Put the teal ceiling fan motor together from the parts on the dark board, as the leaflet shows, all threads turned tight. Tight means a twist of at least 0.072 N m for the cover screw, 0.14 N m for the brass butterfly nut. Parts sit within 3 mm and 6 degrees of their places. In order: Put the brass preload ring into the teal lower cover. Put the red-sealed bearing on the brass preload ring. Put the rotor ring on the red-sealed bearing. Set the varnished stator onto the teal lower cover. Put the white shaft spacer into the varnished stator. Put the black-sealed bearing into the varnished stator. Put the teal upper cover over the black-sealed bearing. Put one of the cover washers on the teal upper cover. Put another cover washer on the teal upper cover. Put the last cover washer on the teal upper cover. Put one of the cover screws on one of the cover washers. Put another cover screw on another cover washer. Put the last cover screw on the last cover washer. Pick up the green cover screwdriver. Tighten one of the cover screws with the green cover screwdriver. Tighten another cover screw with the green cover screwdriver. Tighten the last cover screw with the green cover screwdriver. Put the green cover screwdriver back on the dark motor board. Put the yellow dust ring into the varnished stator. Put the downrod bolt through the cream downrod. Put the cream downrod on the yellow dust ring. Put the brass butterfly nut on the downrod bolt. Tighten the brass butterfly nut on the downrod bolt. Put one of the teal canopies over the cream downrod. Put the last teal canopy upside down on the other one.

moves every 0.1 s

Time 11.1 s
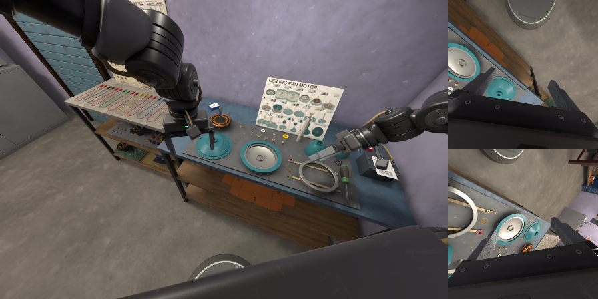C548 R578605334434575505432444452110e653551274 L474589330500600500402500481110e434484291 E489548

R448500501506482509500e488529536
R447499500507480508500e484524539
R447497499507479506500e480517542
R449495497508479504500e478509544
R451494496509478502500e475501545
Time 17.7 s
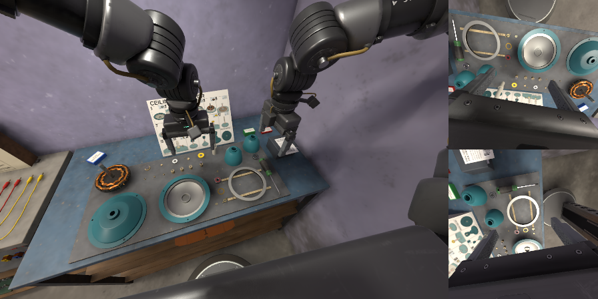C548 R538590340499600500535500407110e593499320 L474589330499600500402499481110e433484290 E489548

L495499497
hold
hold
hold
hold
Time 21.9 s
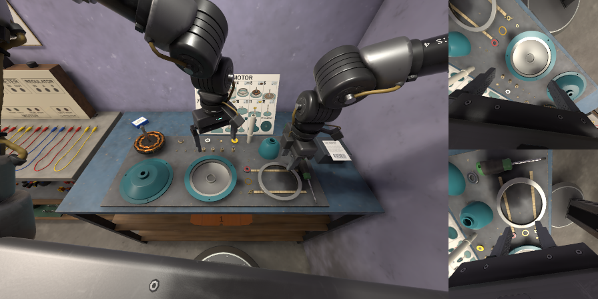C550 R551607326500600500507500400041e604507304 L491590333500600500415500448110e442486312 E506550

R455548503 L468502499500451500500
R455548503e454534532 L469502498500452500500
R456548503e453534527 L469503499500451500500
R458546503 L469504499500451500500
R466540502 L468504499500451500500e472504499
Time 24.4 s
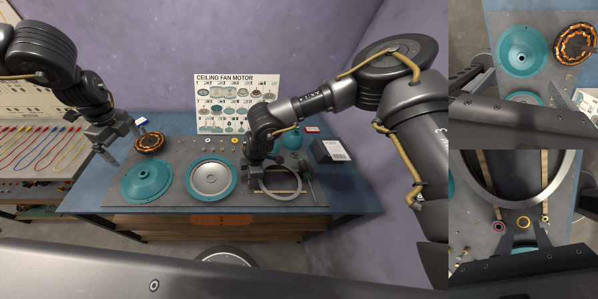C550 R525636328500600500508500400040e575531323 L418597332500600500520500598110e371508299 E506550

L496500500500492500500
hold
hold
hold
R500509500 L500500500
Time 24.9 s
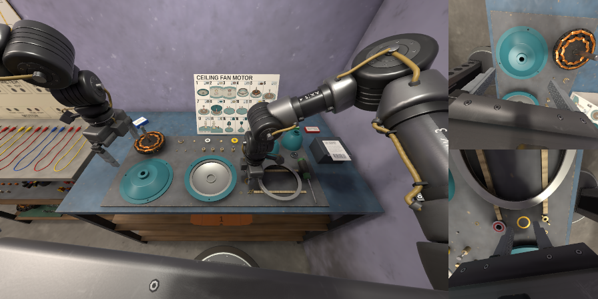C550 R525637328500600500508500400040e574531323 L418597332500600500517500599110e370508298 E506550

R500517499
R500520499
R500516500
R500509500
hold
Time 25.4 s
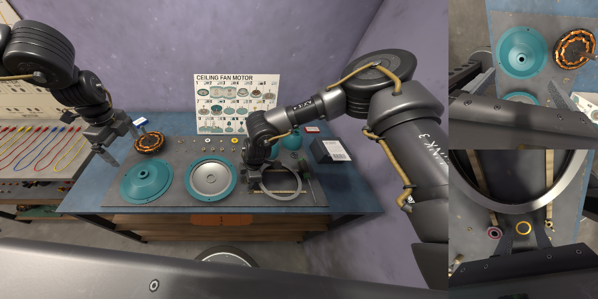C550 R525643328500600500508500400040e574537324 L418597332500600500517500598110e370508298 E506550

hold
hold
R500502499500499500486
hold
hold
hold
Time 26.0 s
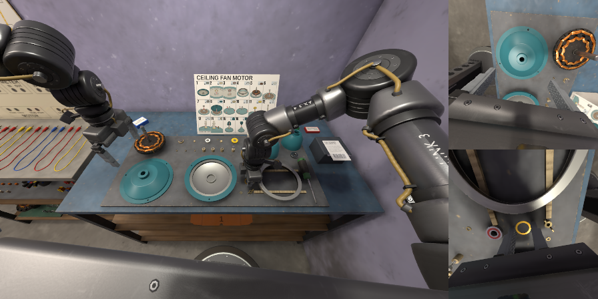C550 R525643328500600500509500400030e574537324 L418597332500600500517500598110e370508299 E506550

hold
hold
R501502500500500500494
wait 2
R500488500
R496473501
R480462502
R462464502e469474496
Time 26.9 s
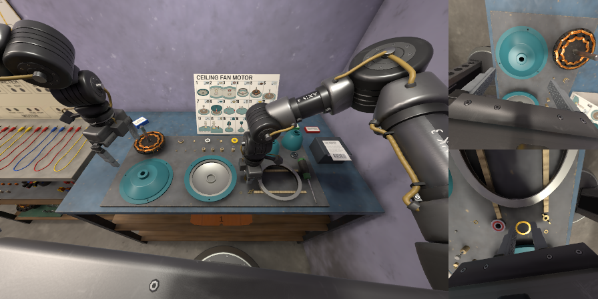C550 R522635328500600500509500400030e573531323 L418597332500600500517500598110e370508298 E506550

R445480502e451487498
R436497504e440503499
R432509504e437515498
R435512504e438516494
R448513503
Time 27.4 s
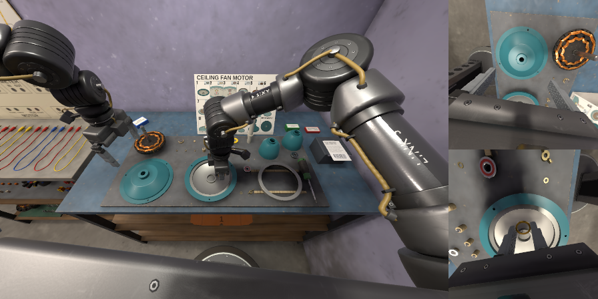C550 R494633330501600499509499400030e546531321 L418597332500600500517500598110e370508298 E506550

R464514501
R482510501
R494505501
hold
hold
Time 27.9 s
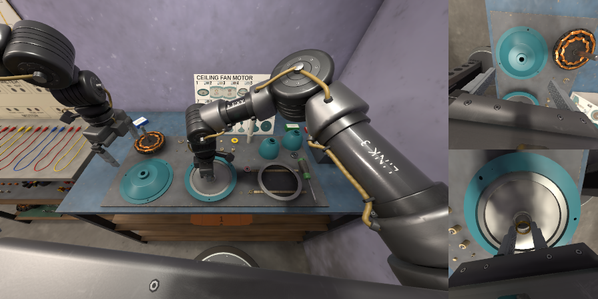C550 R484637330500600500509500400030e536536320 L418597332500600500517500598110e370508298 E506550

hold
hold
hold
hold
hold
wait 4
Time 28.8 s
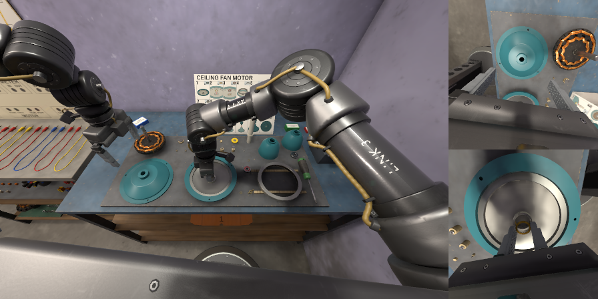C550 R484637330500600500509500400030e536536320 L418597332500600500517500598110e370508298 E506550

R503503500
R505507500
R505508501500501500500
R503507501
R501504500
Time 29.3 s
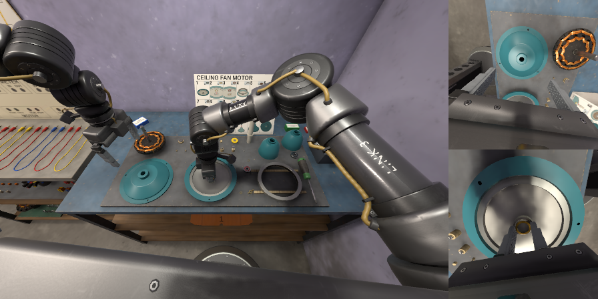C550 R485639331500600500508500400030e537538320 L418597332500600500517500598110e370508298 E506550

hold
hold
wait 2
R500500500500500500510
R500500500500500500506
hold
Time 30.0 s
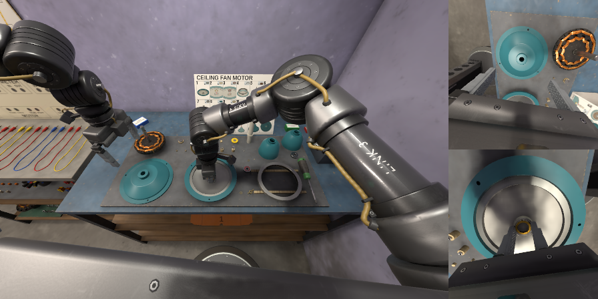C550 R485640330500600500508500400038e537538320 L418597332500600500517500598110e370508298 E506550

hold
hold
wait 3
R502487500500500500505
R507475502
R524472507
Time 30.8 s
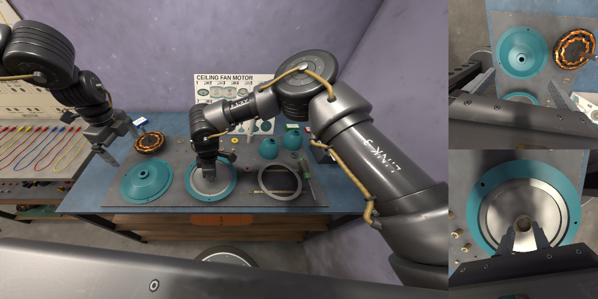C550 R486635331500600500508500400041e539535320 L418597332500600500517500598110e370508298 E506550

R544481513e542479505
R559490518e553484506
R564495519e556490505
R564497519e556492502
R561500518e552493499
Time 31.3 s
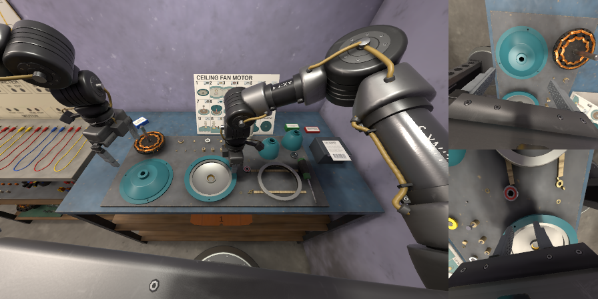C550 R512630338500600500508500400041e562528322 L418597332500600500517500598110e370508298 E506550

R546509513
R528516508
R512515503
R504507502500500500500
hold
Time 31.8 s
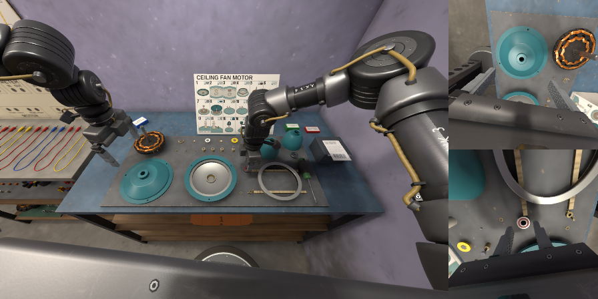C550 R525635342500600500508500400041e573530322 L418597332500600500517500598110e370508298 E506550

hold
hold
hold
hold
hold
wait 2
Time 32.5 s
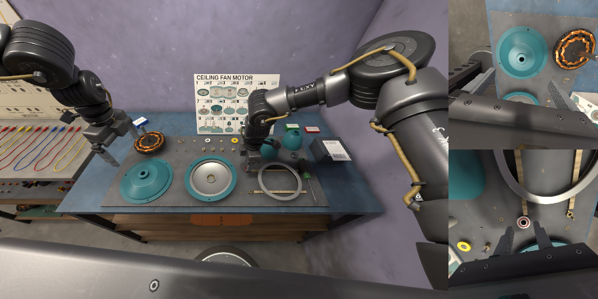C550 R525634342500600500508500400041e573530323 L418597332500600500517500598110e370508298 E506550

hold
R500509499
R500517499
R500521499
R500517500
R500510500
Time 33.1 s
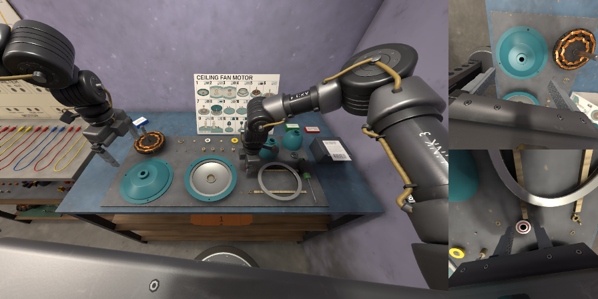C550 R525641342500600500508500400041e572535324 L418597332500600500517500598110e370508298 E506550

hold
hold
hold
R500499500500500500484
hold
hold
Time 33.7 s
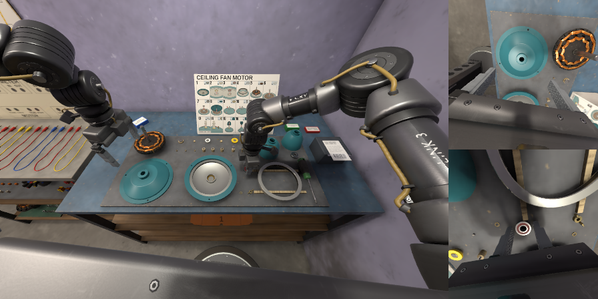C550 R525642342500600500508500400034e572536324 L418597332500600500517500598110e370508298 E506550

hold
hold
hold
R501500500500500500491
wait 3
R500489500
R498477499
R489465497
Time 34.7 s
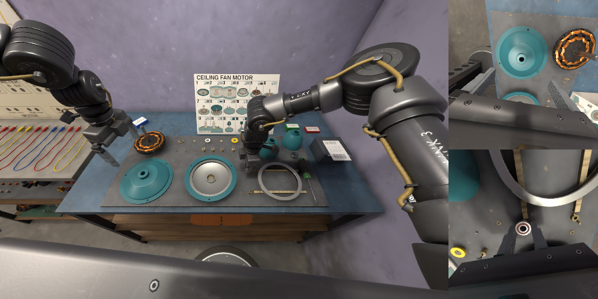C550 R525638342500600500508500400031e572533323 L418597332500600500517500598110e370508298 E506550

R477463492e484473495
R462474488e469482497
R450490486e458494499
R444503484
R443508484
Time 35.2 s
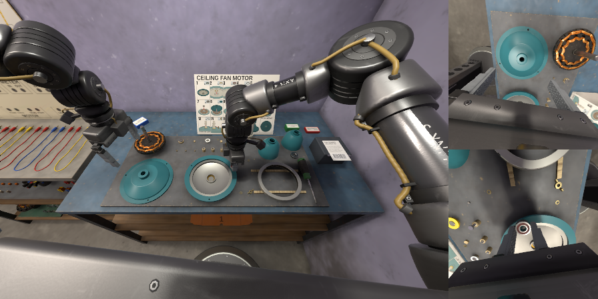C550 R507629337500600500508500400031e558527322 L418597332500600500517500598110e370508298 E506550

R445509483
R448509484
R460511488
R474513492
R489510497
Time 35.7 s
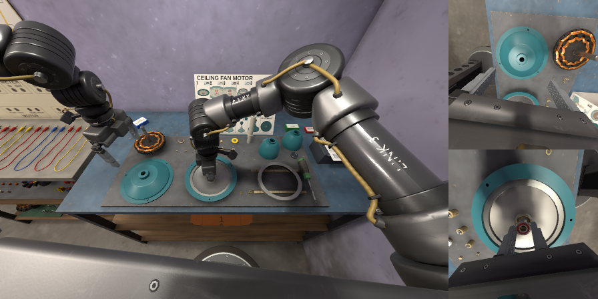C550 R485634330500600500508500400031e538534320 L418597332500600500517500598110e371508299 E506550

hold
hold
hold
hold
hold
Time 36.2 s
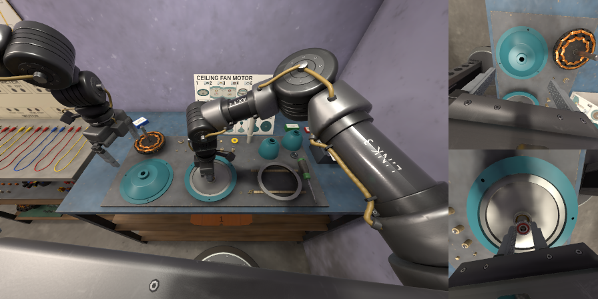C550 R484635330500600500508500400031e537535320 L418597332500600500517500598110e370508298 E506550

hold
hold
hold
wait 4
R503505500
R505510500
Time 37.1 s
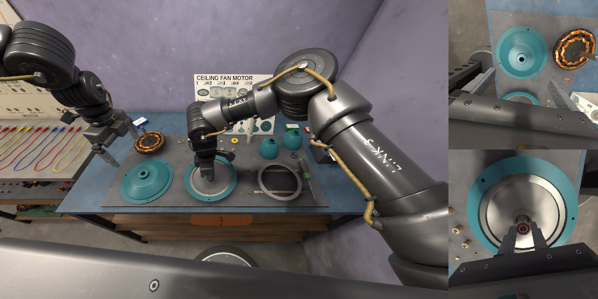C550 R484636330500600500508500400031e537536320 L418597332500600500517500598110e370508298 E506550

R504512500e501505501
R502510501
R501506500
hold
hold
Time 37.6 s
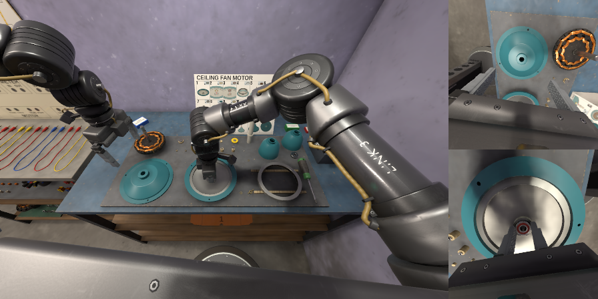C550 R485640330500600500508500400031e538538320 L418597332500600500517500598110e370508298 E506550

hold
R500500500500500500510
R500500500500500500506
hold
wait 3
R501488500500499500500 L512503499500504500460
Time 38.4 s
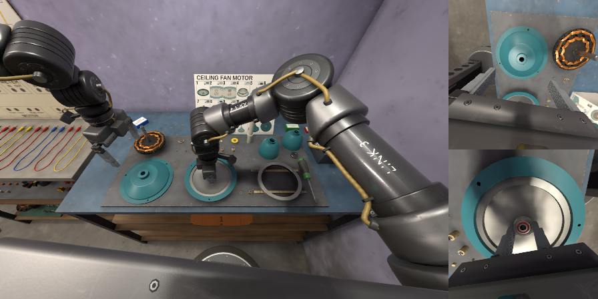C550 R485640330500600500508500400037e537538320 L418597332500600500517500598110e370508298 E506550

R505476499500497500500 L526506499500509500460
R523474499501489500500 L543510498500515500460
R543481499500481500500 L555513498500519500460e539502537
R558489499500474500500 L562515497500520500460
R563495498500472500500e552480502 L564515498500521500460
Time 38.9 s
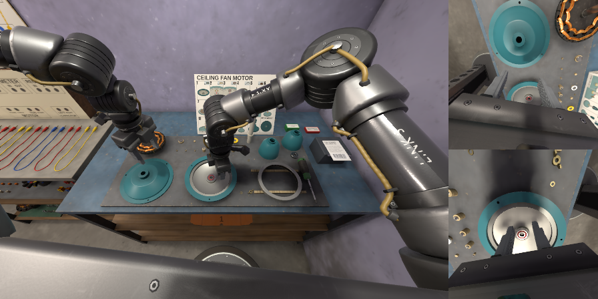C550 R499630330500600501530501405037e551528322 L438602331499600500541500591055e385508312 E506550

R564498497500470500500e553482499 L563515497500521499471
R563498497500470500500e553484496 L562515497500521499500
R563498497500470499500 L562515497500521499500
R564499498499471499500 L562515497500521500500
R564499498499470500500e558496490 L563515497500521500500e564508519
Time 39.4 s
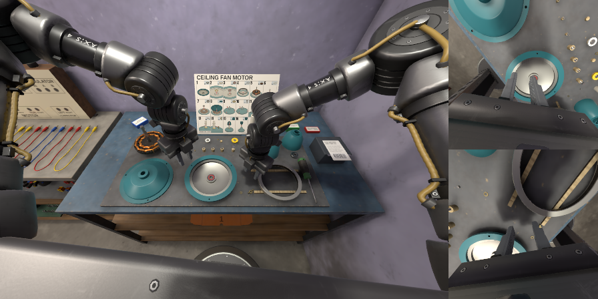C550 R530629329500600501572500431037e577520319 L468609330500600500570500572026e415510327 E506550

R563499498500471500500e563503487 L562515497500521500500e564509514
R563498497500470500500e566510483 L562515498500521499500e562510509
R564498497500470499500e565511479 L562516497500521499500e562513506
R563499498500470499500e563513475 L562515497501520499500e561513501
R561499498500471499500e556510472 L562515497501521499500e562514497
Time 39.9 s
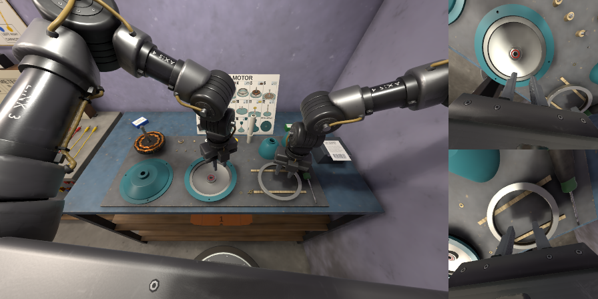C550 R560629328500600500596500473037e608524310 L498617328500600500590501543026e445516331 E506550

R551499498500476500500e548513474 L562515498500521500500e561514492
R538499498500482500500e536510478 L561515498500521500500
R521500499500489500500 L561515497500521499500
R508500500 L557515497500520499500
R500499500500499499500 L545515499501515499500
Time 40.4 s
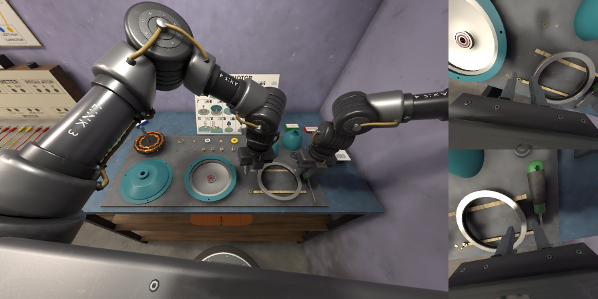C550 R576629327499600500600501500037e623528301 L527625327499600499600501509026e474523326 E506550

R499499500 L531515499501510499500
L516510500501505499500
L505504500
hold
L499499500500500500500
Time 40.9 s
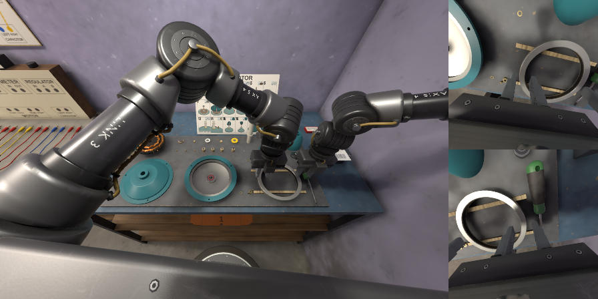C550 R577629327500600500600500500037e623528302 L536629327500600500600500500026e482527322 E506550

hold
L500500500
hold
hold
hold
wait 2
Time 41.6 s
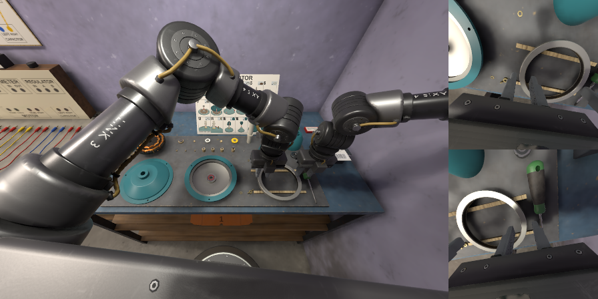C550 R577629327500600500600500500037e623528302 L536629327500600500600500500026e482527322 E506550

R500508500500500500490 L499508500e498514505
R499516500 L499516501e497524508
R499521500 L498521501
R499519501 L499519501
R500516500 L500516500500500500500
